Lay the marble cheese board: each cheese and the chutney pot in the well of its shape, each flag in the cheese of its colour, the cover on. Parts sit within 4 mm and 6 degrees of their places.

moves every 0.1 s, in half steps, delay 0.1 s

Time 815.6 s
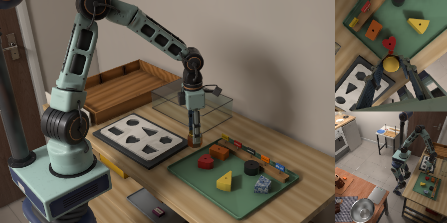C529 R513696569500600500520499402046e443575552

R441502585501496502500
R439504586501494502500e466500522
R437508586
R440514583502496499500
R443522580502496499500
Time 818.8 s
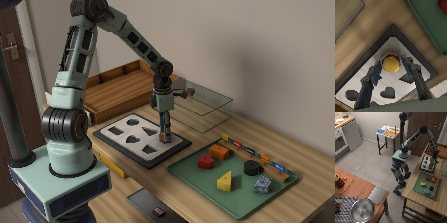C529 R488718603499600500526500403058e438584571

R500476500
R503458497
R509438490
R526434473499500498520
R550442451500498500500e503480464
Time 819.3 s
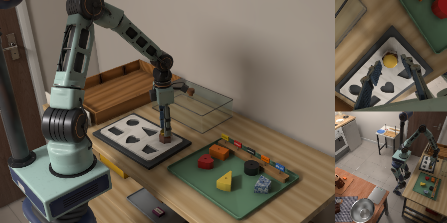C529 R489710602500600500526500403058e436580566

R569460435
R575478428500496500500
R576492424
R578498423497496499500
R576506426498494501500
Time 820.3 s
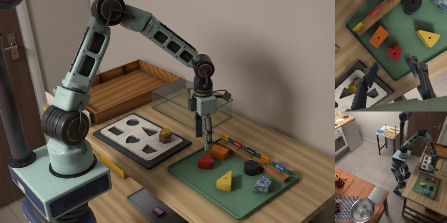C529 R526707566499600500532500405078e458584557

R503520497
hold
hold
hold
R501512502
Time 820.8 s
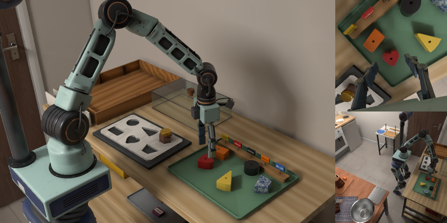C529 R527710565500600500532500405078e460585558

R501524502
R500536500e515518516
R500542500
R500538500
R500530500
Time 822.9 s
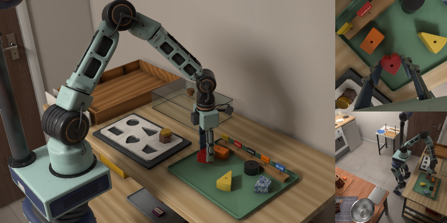C529 R526714566500600500531500405055e461586560

R435440538500490500500
R421456545498486501500
R412470551499482503500
R411482553501482502500
R411490553501482502500
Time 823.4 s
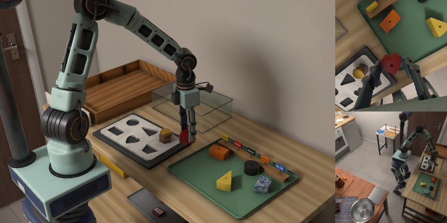C529 R508700576501600500541499409055e443575554

R411496552501482502500
R409500552501482502500
R409502552501482502500e462492495
R411502552501480502500
R409506552501480502500
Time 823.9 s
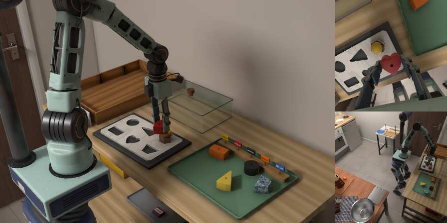C529 R483699590501600500556500417055e431571550

R411512552500482500500
R414520550500484500500
R427528543501486502500
R446538532501492502500
R465540520501496502500
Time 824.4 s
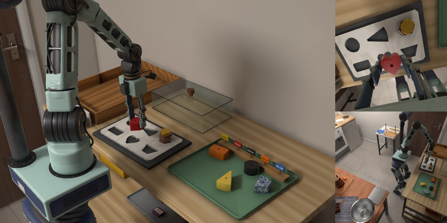C529 R459704605501600500570499428055e423572555

R485532510
R496518501
hold
hold
hold
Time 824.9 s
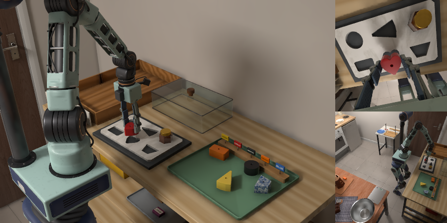C529 R455710606500600500570500429055e424574558

R502512499
R502526499
R503534501
R502534499
R500526500
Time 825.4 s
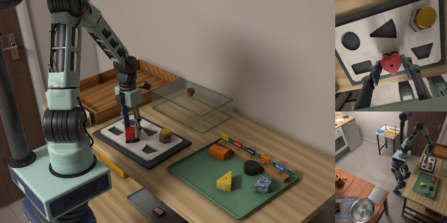C529 R456717606500600500570500429055e425577563

R500518500
R500512500
R500512500
hold
hold
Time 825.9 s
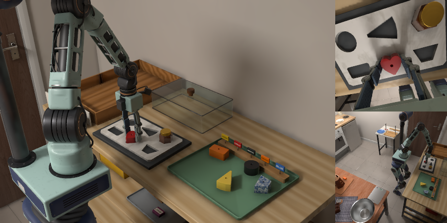C529 R456720606500600500570500429055e426578566

hold
R500502500500500500512
hold
hold
hold
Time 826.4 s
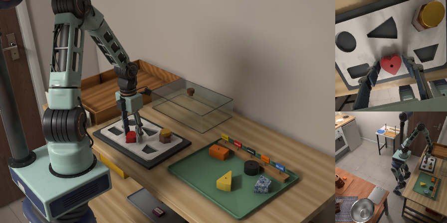C529 R456721606500600500570500429067e426579566

R500492500
R500478500
R504460499
R507444495
R524436484500500500488
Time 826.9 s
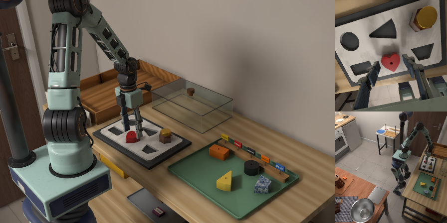C529 R456714606500600500570500429067e425576563

R547438467
R568450454500498500500
R578466446498494501500
R584480444498494501500e520496486
R586488445499494498500
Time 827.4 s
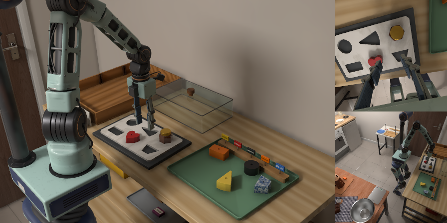C529 R475701594499600500573501431055e429571549

R585494444499494498500
R587498441499494498500
R585500444498494501500
R585500444497494499500
R587500443499494498500
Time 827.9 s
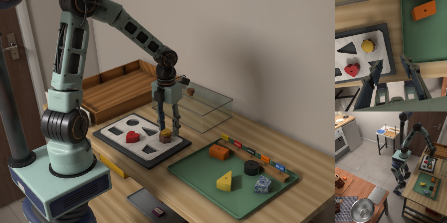C529 R498700579499600500576500436055e439572549

R587500443499492498500
R587500441499494498500
R584500444499494498500
R585500444499494498500e552522506
R585500444500494500500e553526505
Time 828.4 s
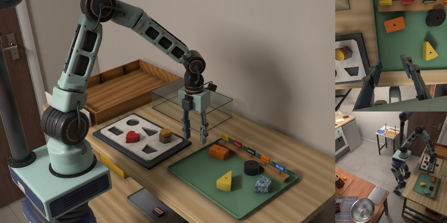C529 R519700564500600500580500440055e450576549

R585500444500494500500
R585500444499494498500
R585500442499494498500
R585502444499494498500
R587504443499492498500
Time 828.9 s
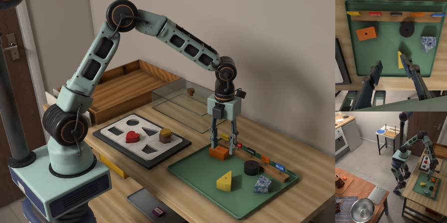C529 R543700549499600500583501445055e466584549

R584508444499492498500
R584512444501494497500
R582518445501496497500
R570526454e556554483
R553534465499498498500
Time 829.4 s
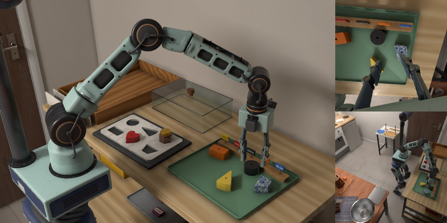C529 R565703534499600500586501450055e484597542

R533536479
R515530490
R504518499
hold
hold
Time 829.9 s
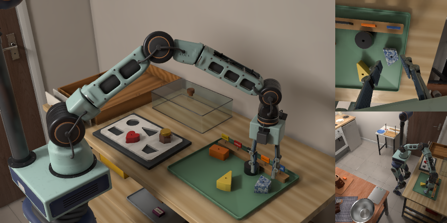C529 R571711530500600500587500450055e492606540

hold
hold
R500512500
R503524501
R503538501
R503542501
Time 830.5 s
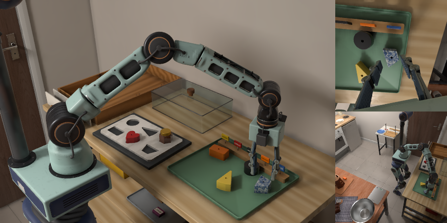C529 R572714530500600500587500450055e493608540

R500540500
R501530497
R499522498
R500518500500500500484
hold
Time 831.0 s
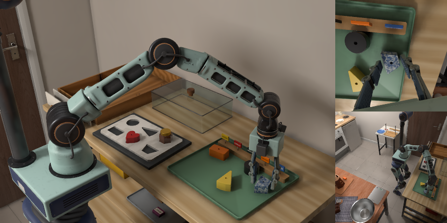C529 R572722530500600500587500450055e495611540

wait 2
R500498500
hold
R500498500500500500497
R500496500500500500497
R500484500500500500497
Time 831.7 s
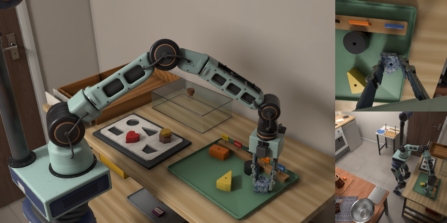C529 R572723530500600500587500450041e495611540

R498468501
R493446503
R484430508500502500500
R464424523500508500500
R440430534501516502500
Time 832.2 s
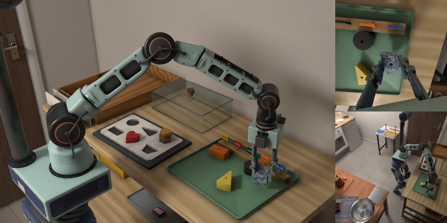C529 R570712531501600500587499450041e491605540

R432448539501526502500e438442533
R433468538500536500500
R435482538498538501500
R436488535499538503500
R437492537501538502500
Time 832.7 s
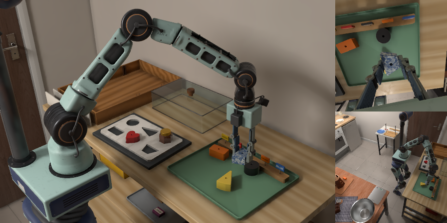C529 R552700541501600500568499427041e472588549

R437494537501538502500
R435496536501538502500
R437500537501538502500
R437500537500538500500
R435500538500538500500
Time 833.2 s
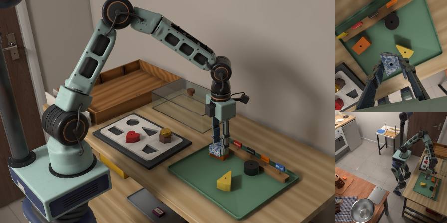C529 R536699550500600500541500409041e461582552

R435498536501536502500
R436500535501538502500
R435500538501538502500e449488513
R435500538500538500500e449488511
R435500538498538501500
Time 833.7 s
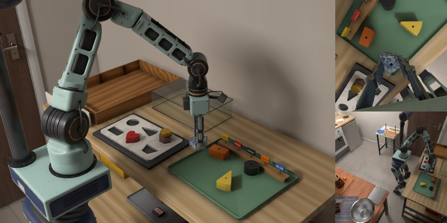C529 R518699560500600500506500400041e447577555

R436498535501538502500
R437500537501538502500
R437500537501536502500
R435502538501536502500
R435504538501538502500
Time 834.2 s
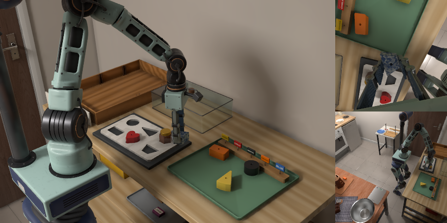C529 R501699571500600500471500404041e434574555

R436506535500538500500
R436508535500538500500
R433512538501538502500
R432520539501536502500e461506515
R440532534500524500500
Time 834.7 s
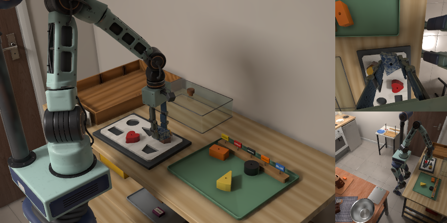C529 R481702582500600500436500423041e421572555

R452540527500514500500
R476536516501506502500
R491526505
R500514500
R499504498
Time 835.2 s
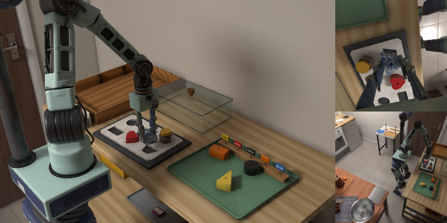C529 R472710587500600500429500429041e419575561

hold
hold
R501512502
R501526502
R501534502
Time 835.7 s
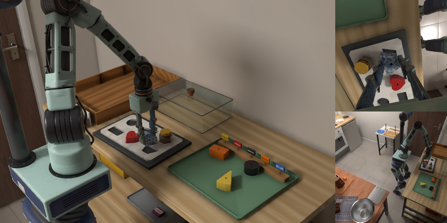C529 R472712587499600500429500429041e420577564

R501532502499502498500
R500526500
R500518500
R500514500
R500512500
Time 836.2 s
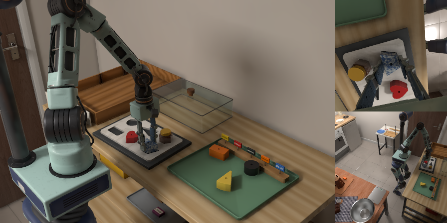C529 R472720587500600500429500430041e423580569

hold
hold
hold
R500500500500500500512
hold
